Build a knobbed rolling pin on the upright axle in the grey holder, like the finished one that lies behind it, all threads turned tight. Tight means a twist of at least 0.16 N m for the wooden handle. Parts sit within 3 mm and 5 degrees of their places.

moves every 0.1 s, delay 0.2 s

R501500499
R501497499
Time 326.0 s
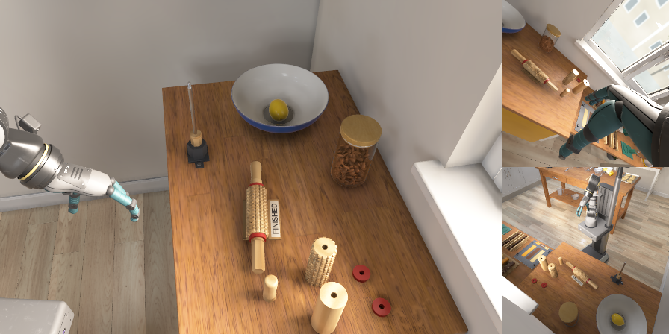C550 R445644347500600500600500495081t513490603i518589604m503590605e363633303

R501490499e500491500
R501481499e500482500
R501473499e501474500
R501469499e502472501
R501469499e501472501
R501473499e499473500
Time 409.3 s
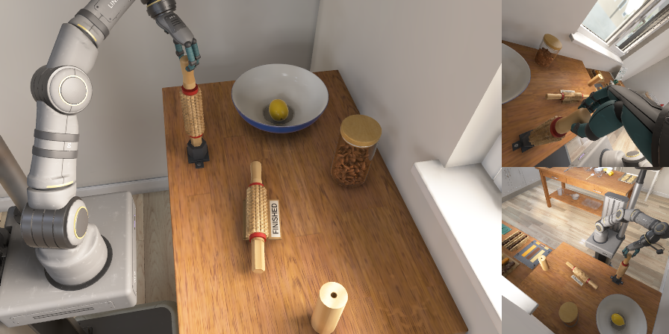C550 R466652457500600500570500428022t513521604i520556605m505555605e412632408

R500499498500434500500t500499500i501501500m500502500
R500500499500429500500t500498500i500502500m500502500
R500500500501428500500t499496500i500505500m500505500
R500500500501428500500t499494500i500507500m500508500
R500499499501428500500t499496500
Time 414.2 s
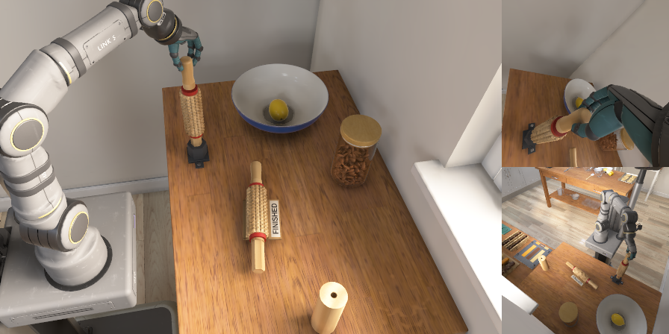C550 R466652456498600500576502564021t513522604i520556605m505556605e410618370

R502499500500568499500
R502499499500568498500
R501499499499565499500
R501499499499551499500
R500499499499536499500
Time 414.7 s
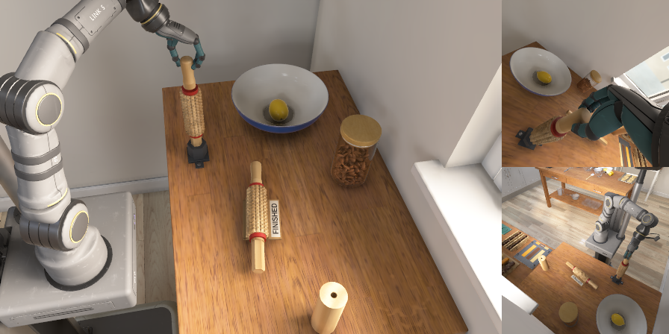C550 R466652457499600501597501474021t513522604i520556605m505556605e412622389

R500499498500524500500
R500499498500518500500t501519494m500490497
R501499499500516500500
R501499499499516500500
R502500498499516501500e504514521
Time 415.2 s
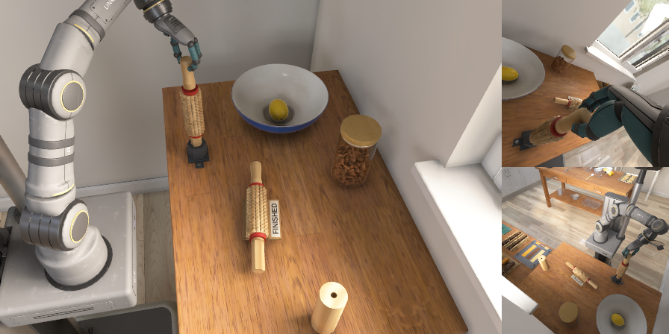C550 R466652457500600501579500438021t512522604i520556605m505556606e415628400

R502501498500516501500e497517524
R500499499500512500500
R499499500500507499500
hold
hold
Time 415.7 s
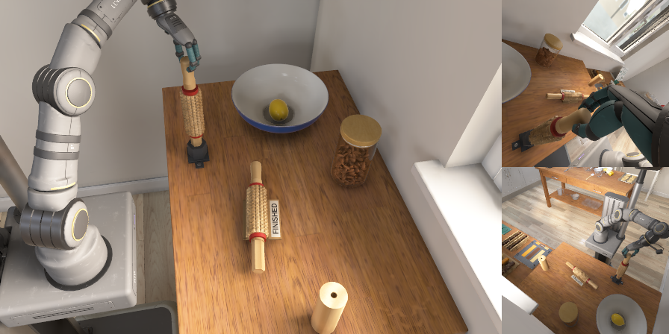C550 R466652457500600500565500424021t511522604i520556605m505556606e415633408

hold
R501499498500492500500t503517495i499493498m500491496e491493494
R501499498500482500500t501508498i500497499m500496498
R501499498500463500500t499500500i500501500m500501500
R501499498501446500500t499499500
R501499498501434500500t499498500i500501500m500502500
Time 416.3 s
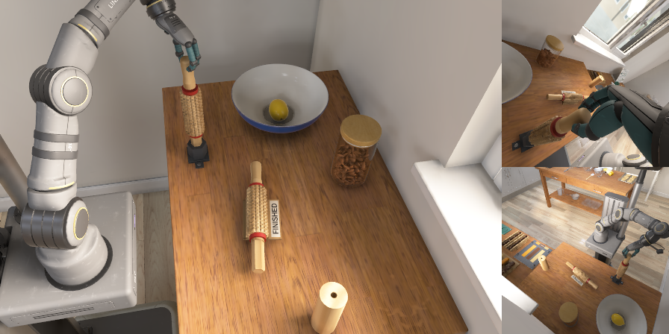C550 R466652457500600500573500432022t513521604i520556605m505556605e412629404

R500499499500429500500t499498500i500502500m500502500
R500500500500428500500t499497500i500504500m500504500
R500500500500428499500t500494500i500508500m500507500
R500499499501428499500t501495500i500506501
R500498498501428500500t501497500
